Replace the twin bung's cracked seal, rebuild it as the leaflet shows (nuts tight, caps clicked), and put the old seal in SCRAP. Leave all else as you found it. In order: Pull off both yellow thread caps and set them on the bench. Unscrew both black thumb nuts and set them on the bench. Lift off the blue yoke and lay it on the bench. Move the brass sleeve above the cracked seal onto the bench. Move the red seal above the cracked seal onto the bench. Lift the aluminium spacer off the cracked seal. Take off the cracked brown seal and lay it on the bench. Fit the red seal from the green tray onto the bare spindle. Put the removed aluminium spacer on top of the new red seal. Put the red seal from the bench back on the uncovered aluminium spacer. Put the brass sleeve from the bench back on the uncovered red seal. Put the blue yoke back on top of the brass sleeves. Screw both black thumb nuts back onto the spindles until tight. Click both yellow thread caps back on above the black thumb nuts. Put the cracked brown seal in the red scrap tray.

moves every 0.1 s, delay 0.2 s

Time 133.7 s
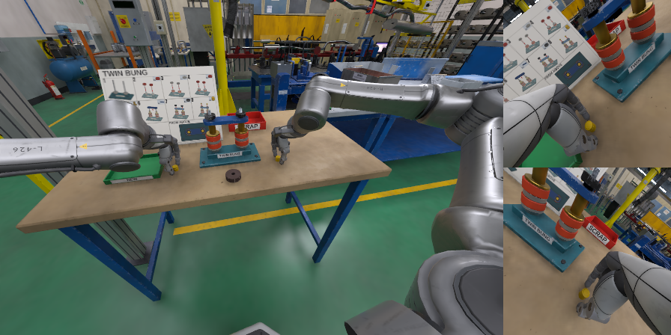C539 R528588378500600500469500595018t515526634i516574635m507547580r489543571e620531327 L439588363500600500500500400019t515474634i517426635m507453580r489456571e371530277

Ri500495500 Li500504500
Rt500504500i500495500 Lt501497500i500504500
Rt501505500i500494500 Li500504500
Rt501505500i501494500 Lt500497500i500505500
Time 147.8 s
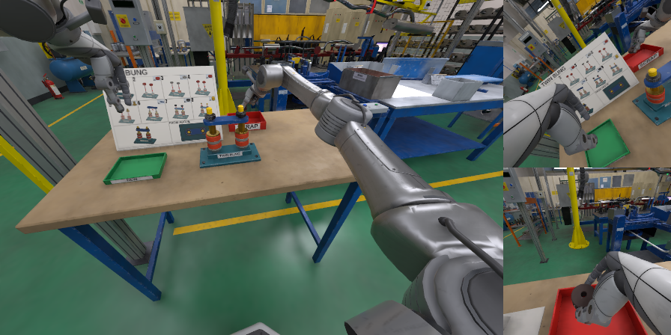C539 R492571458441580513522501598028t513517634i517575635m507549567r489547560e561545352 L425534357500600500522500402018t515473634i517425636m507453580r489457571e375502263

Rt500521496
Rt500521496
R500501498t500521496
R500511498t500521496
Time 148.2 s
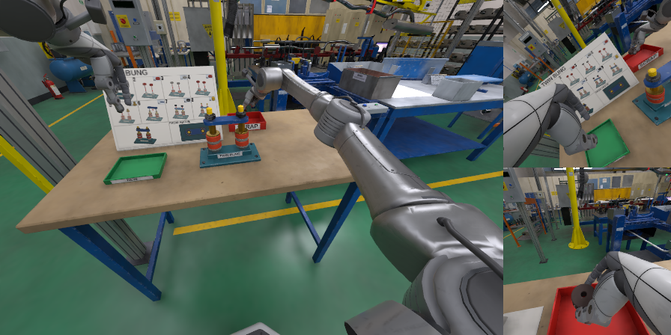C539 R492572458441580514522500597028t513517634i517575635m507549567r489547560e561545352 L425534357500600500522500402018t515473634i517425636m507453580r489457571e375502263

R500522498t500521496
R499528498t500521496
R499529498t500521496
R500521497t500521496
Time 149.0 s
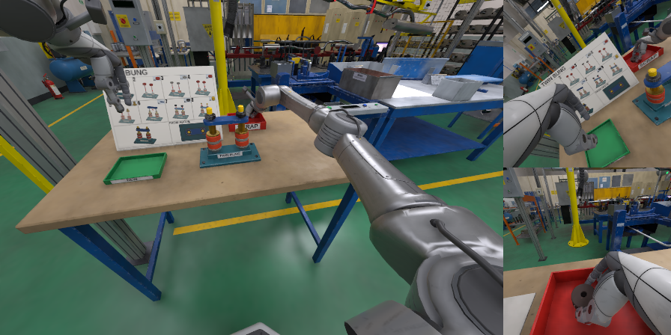C539 R492587458441580514522500597028t513517634i517575635m507549567r489547560e563553352 L425534357500600500522500402018t515473634i517425636m507453580r489457571e375502263

Rt500521496
Rt500516498i502485497
Rt500505499i501495499
R500498498t500499500i500500499
Ri500500499
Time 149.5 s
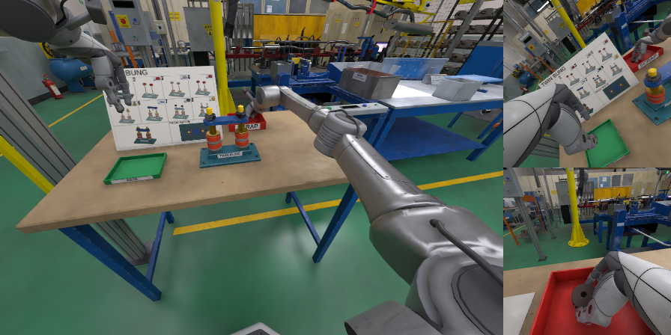C539 R492587458441580513522500597029t513517634i517576635m507549567r489547560e563553352 L425534357500600500522500402018t515473634i517425636m507453580r489457571e375502263

Rt500499500i499500500
Ri500501500
R500496498t500498500i500502500
R500489498t499495500i500509500m500499504r500499503
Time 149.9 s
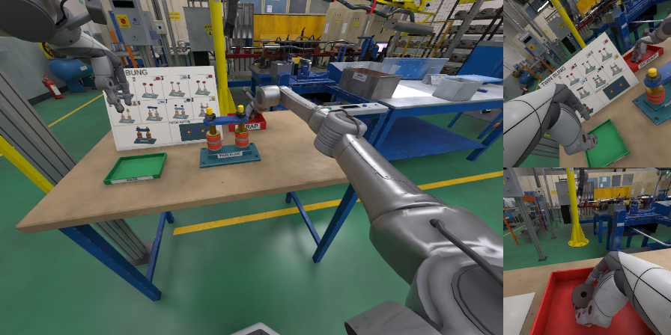C539 R492587458441580514522500597032t513515634i516578635m507549567r489547560e563553352 L425534357500600500522500402018t515473634i517425636m507453580r489457571e375502263

R501481498t499493500i500513500m500498507r500499506
R502469497t499496500i500510500m500498508r500499506
R505461494t500499500i500504500m500499508r500499506
R516464484500499500500t500502500r500498505
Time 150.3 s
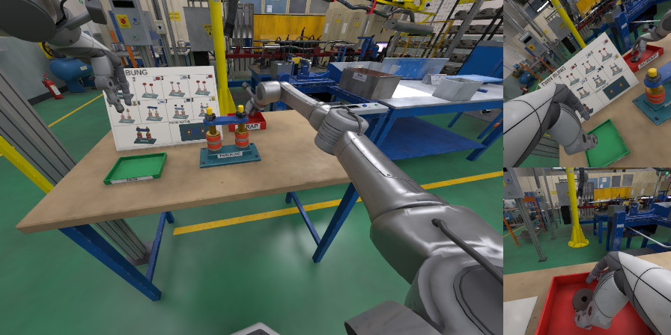C539 R492582458441580514523500597042t512510634i516588635m507547573r489545565e563551352 L425534357500600500522500402018t515473634i517425636m507453580r489457571e375502263

R529471474500498500500m499501504
R538477468500498500500t500502500r500499502
R540480465499497500500m500500501
R539481465499497500500r500500501
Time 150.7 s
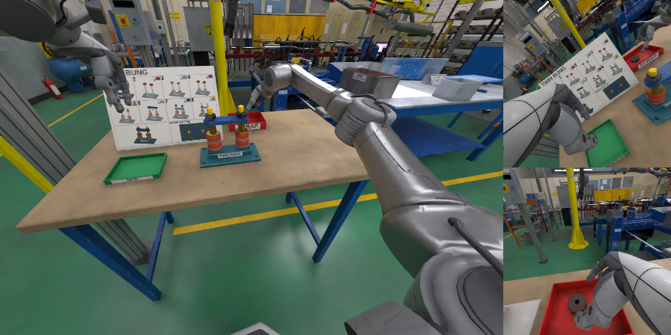C539 R503567449441580514521499598041t512511634i516590635m506547580r490543570e581543349 L425534357500600500522500402018t515473634i517425636m507453580r489457571e375502263

R539481465499497500500
R539481466499497500500
R539481466499497500500
R538481466499497500500
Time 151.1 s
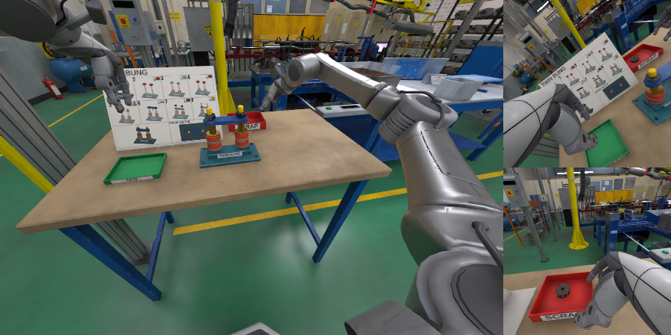C539 R520559434441580512518499598041t512511634i516590635m507547580r489543571e603539340 L424534357500600500522500402018t515473634i517425636m507453580r489457571e374502263

R537481466499497500500
R533483470499497500500
R527487476
R515492486499498500500
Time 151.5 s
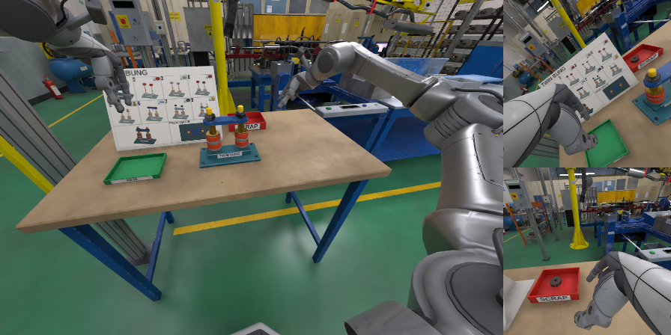C539 R536551421440580510515499599041t512511634i516590635m507547580r489543571e619536328 L424534358500600500522500402018t515473634i517425636m507453580r489457571e374502263

hold
R499499499
hold
hold
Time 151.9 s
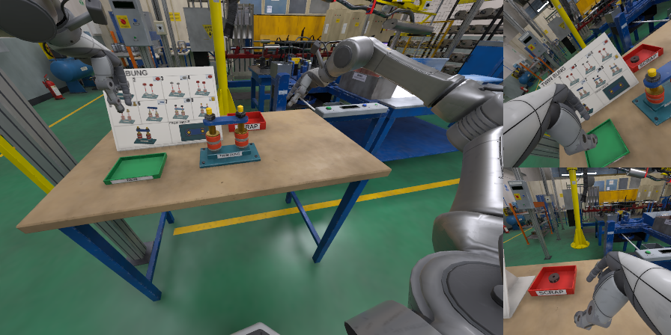C539 R540549418440580509514500599041t512511634i516590635m507547580r489543571e622535325 L424534358500600500522500402018t515473634i517425636m507453580r489457571e374502263

hold
hold
hold
hold
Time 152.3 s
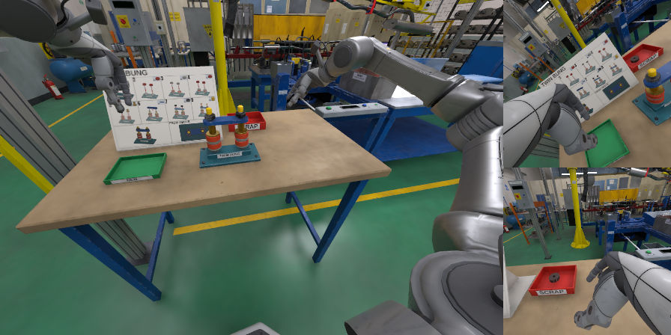C539 R540549418440580508514500599041t512511634i516590635m507547580r489543571e622535325 L424534358500600500522500402018t515473634i517425636m507453580r489457571e374502263

hold
hold
hold
hold
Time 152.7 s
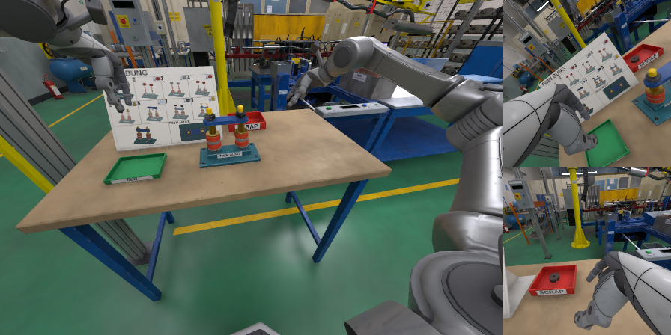C539 R540550418440580508514500599041t512511634i516590635m507547580r489543571e622535325 L424534358500600500522500402018t515473634i517425636m507453580r489457571e374502263

hold
hold
hold
hold
